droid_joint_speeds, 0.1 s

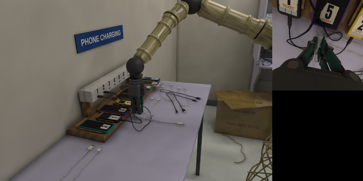R joints 121 24 33 88 -53 -53 65, 837 -193 863, 0 1 -100, -47 -88 -1, 11. Torso joints 594. Base. Camera 901 799 1356, -6 -93 -36, -100 8 -5

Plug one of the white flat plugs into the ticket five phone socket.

[-0.08, -0.01, 0.00, -0.13, 0.02, -0.02, -0.09, 1.00, 0.000, 0.000, 0.000, 0.00]
